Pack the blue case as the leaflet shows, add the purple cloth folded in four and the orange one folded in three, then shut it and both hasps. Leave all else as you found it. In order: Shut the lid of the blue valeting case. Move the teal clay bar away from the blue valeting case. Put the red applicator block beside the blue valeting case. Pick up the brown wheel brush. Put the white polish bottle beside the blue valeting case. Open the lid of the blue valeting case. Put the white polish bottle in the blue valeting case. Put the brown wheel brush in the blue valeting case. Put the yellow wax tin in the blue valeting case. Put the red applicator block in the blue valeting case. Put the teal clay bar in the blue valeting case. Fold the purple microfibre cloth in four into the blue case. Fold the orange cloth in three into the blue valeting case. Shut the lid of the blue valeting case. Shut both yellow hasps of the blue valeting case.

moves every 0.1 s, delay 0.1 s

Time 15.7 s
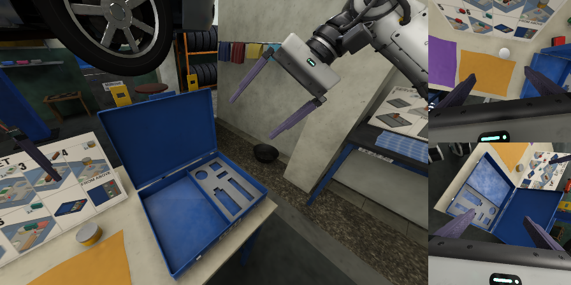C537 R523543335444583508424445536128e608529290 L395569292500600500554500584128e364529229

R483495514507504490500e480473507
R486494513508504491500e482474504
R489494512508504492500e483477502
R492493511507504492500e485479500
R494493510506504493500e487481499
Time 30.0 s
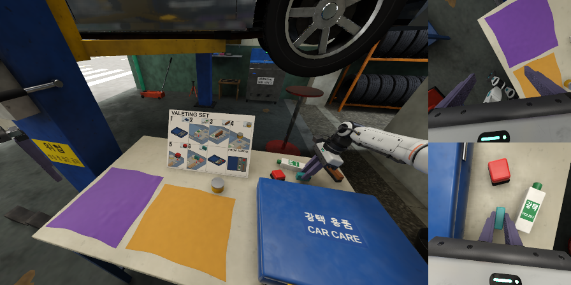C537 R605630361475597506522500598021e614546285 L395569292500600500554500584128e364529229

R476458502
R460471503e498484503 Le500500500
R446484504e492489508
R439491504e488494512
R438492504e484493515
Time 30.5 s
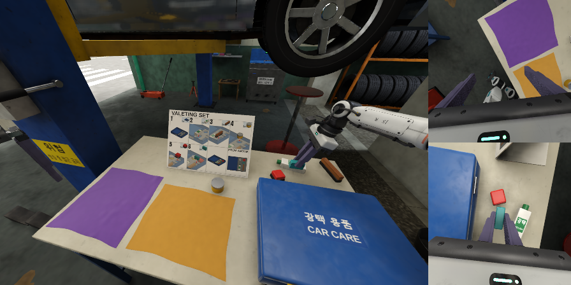C537 R588612363475597506522500598021e615538285 L395569292500600500554500584128e364530229

R438492505
R439492504
R439493503
R439494502
R439496499
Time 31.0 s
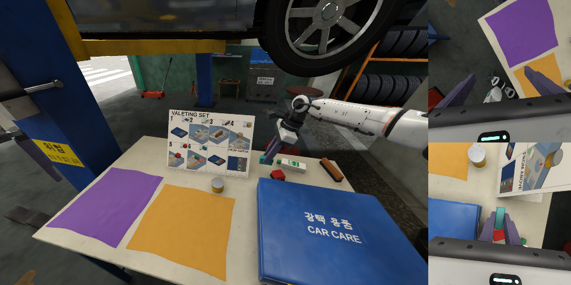C537 R553608365475597506522500598021e603535294 L395569292500600500554500584128e364530229

R439497496
R440500492
R441502487e470494512
R441504483
R442505481
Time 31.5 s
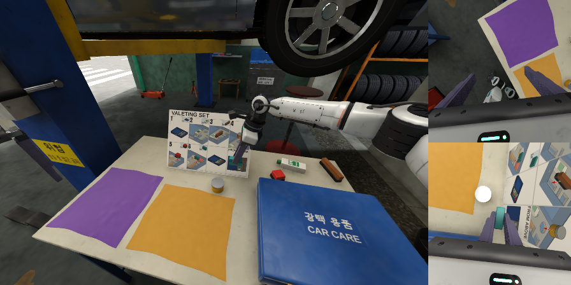C537 R519608362475597506522500598021e586533303 L395569292500600500554500584128e364529229

R443507480
R443507480
R443507480
R443507480
R445509481
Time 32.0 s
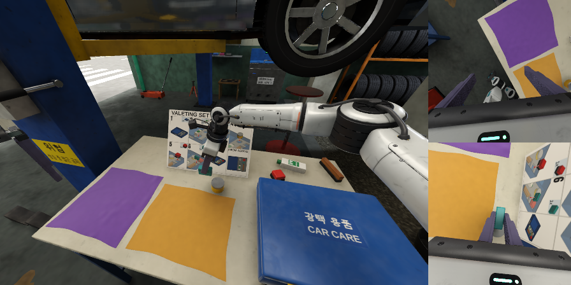C537 R487611351475597505522500598021e566533308 L395569292500600500554500584128e364529229

R450512482
R466522488
R482532494
R493532498
R499528499
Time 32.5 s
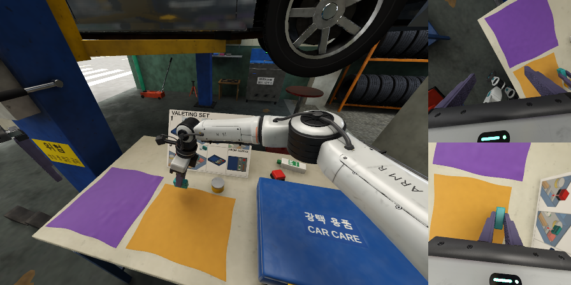C537 R464622343475597506522500598021e547540307 L395569292500600500554500584128e364529229

R501522500
R500517500
R500509501
hold
hold
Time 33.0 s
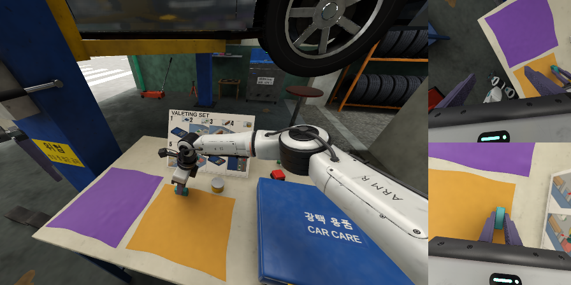C537 R464633343475597506522500598021e545546306 L395569292500600500554500584128e364529229

hold
R500499500500500500512
hold
hold
hold
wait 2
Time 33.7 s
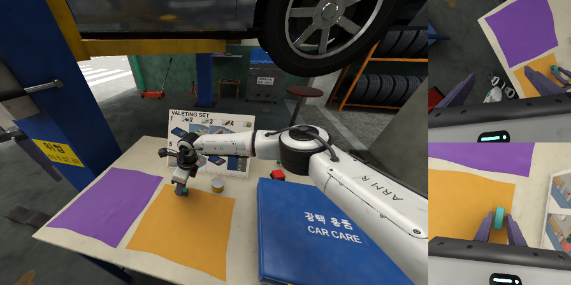C537 R464633343475597506522500598033e545546306 L395569292500600500554500584128e364530229

R500491500
R500475500
R507463501499502499540e509475503
R517459503498506499540e515472503
R532468506497512498540e527475502
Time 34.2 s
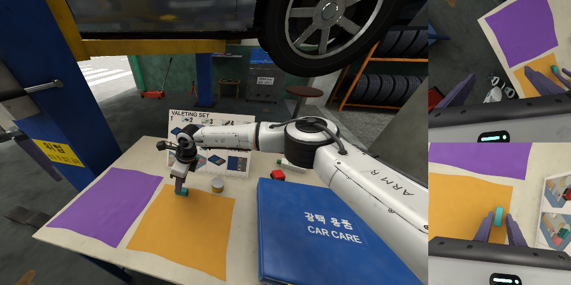C537 R465623343475597506523500597033e547540307 L395569292500600500554500584128e364530229

R549484509495518497540
R558495512493522496540
R561500512493524495522
R560500512495524495500
R560500512495523495500
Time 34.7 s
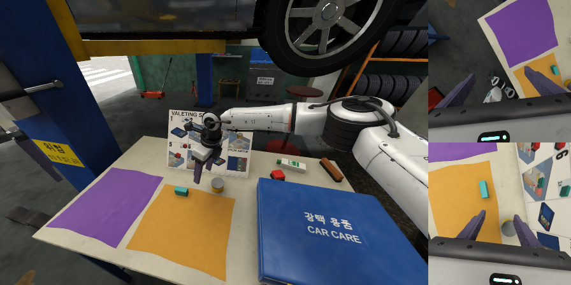C537 R491614348483598504556506583073e566531307 L395569292500600500554500584128e364530229

R561500512495522496500
R561499512496521496500
R561500511497519495500
R560500511498517496500e526495491
R560500511498516496500
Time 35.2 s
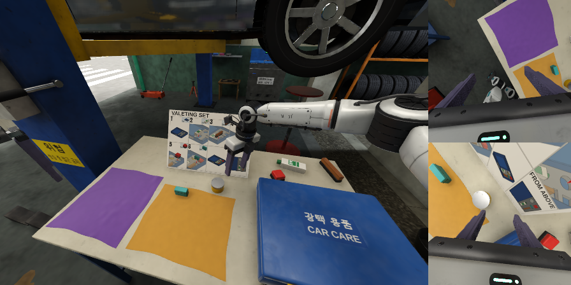C537 R526614355492600502585506552073e584530303 L395569292501600500554500584128e364530229

R560499511499514496500
R560500510499512497500
R559500510499511497500
R555501509499510497500
R549502508499508498500
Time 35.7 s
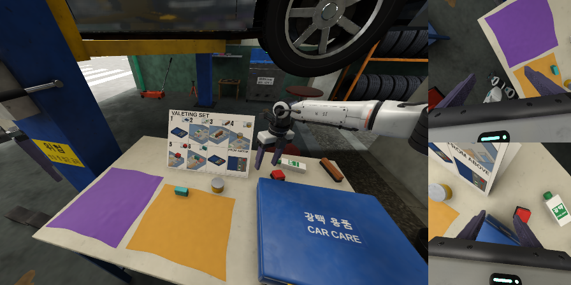C537 R559614360498600501596502528073e598529297 L395569292500600500554500584128e364530229

R536507506500506498500
R519513503
R507513502500501499500
R502507501
hold
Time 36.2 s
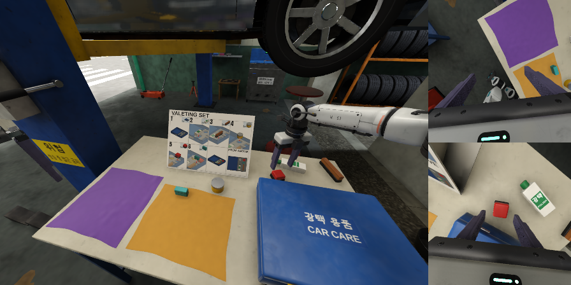C537 R576618363500600500598500518073e602533295 L395569292500600500554500584128e364530229

hold
hold
R501512501
R502523501
R502526501
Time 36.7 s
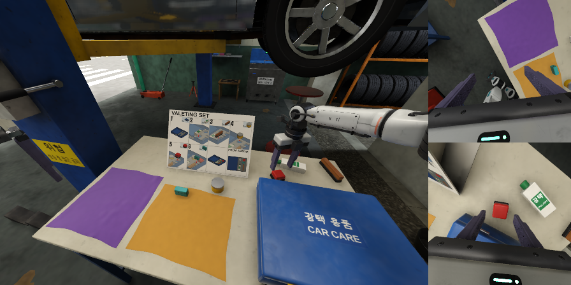C537 R576621363500600500598500518073e602534296 L395569292500600500554500584128e364530229

R501523501e495507503
R500520501
R500515501
R500509500
R500503500
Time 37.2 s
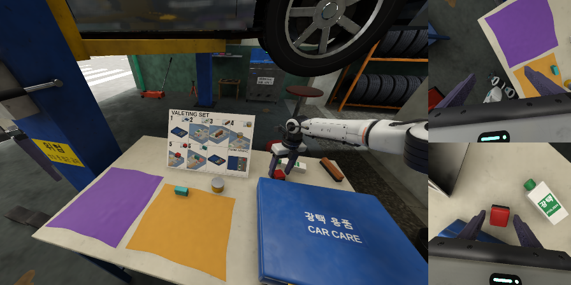C537 R577632363500600500598500518073e599538297 L395569292500600500554500584128e364529229

hold
hold
R500500500500501500460
R500500500500501500460
R500500500500500500460
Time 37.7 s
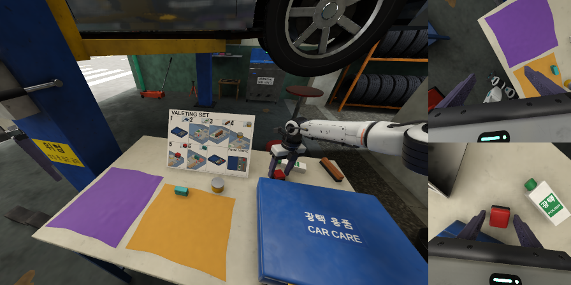C537 R577633363500600500598500517073e599539297 L395569292500600500554500584128e364529229

hold
R500500500500500500460
R500500500500500500490
R500497500500500500490
R500482500500500500490
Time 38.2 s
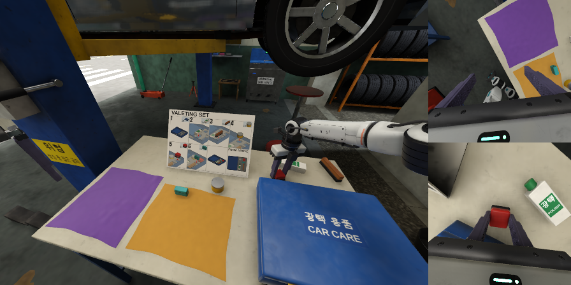C537 R577633363500600500598500518047e599539297 L395569292500600500554500584128e364529229

R499465500500499500500
R493454499500495500500
R484451498500490500500
R470455497499481500500
R458461495499474500500
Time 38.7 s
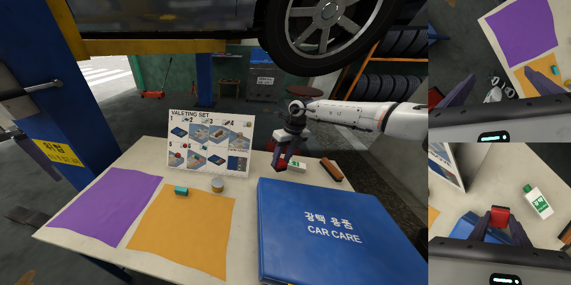C537 R571612363500600501596500529047e601530295 L395569292500600500554500584128e364529229

R453469490500470500500
R452477484500469500500
R455493474499470500500e491490503
R457507465499471500500
R462519459500473501500
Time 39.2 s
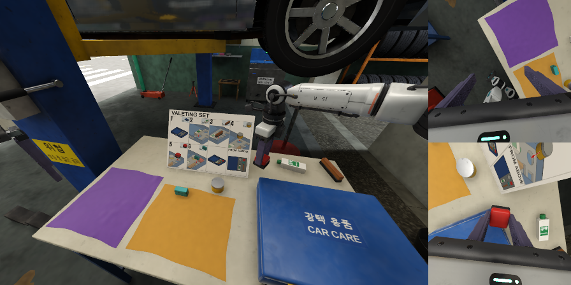C537 R546601353501600500564499577047e595523298 L395569292500600500554500584128e364530229

R466526456500476501500
R470529457499478501500
R473530461499480500500
R481534474499486500500
R490537486499493501500
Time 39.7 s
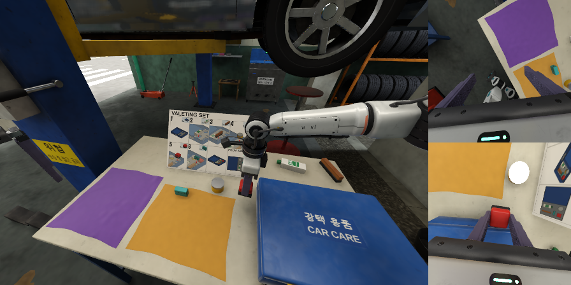C537 R528616331501600501526499597047e593526299 L395570292500600500554500584128e364530229

R496535494e495513504
R500529499
R500522501501500500500
R500517500
R501509500
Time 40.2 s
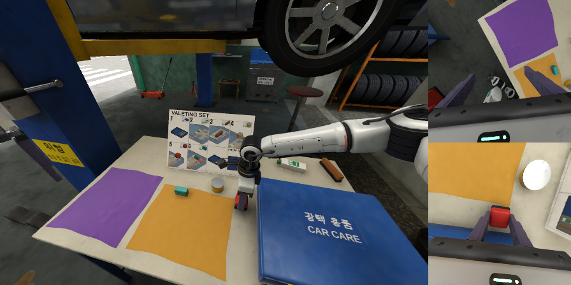C537 R527632329500600500522500598047e590533302 L395569292500600500554500584128e364530229

hold
R500500501
hold
hold
R500500500500500500512
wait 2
